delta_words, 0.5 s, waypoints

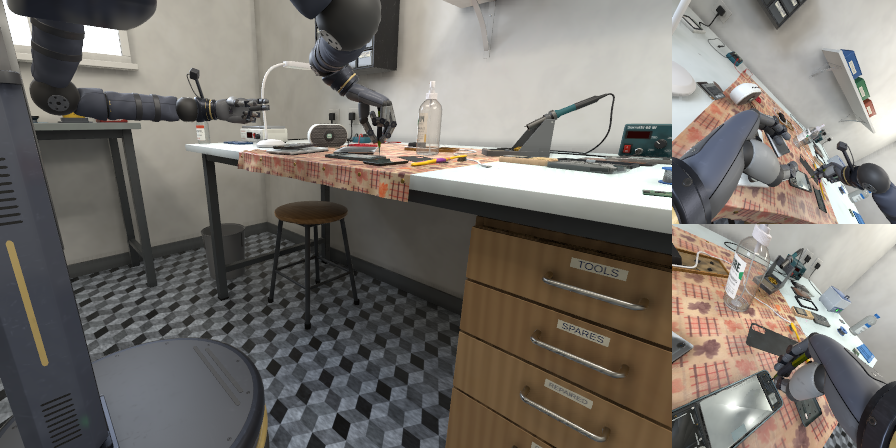R 106 40 884, 14 99 5, 99 -14 -8, 4, tips 15 38 124, 24 58 126, 6 56 124, -10 40 63, -21 39 57. L -229 -48 1072, 85 0 -53, -53 0 -85, 35, tips 15 -22 124, 24 -72 125, 6 -72 125, -10 -40 66, -22 -39 59. Base. Camera 856, 0 29 96, 100 0 0

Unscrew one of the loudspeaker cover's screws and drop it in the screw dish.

R left 1 down 5 near 1 ccw 8 close 4t502518493i498488496m499494498r500501494l500501495 L right 1 close 1t500500500i500500500m500500500r500500500l500500499 B500500500
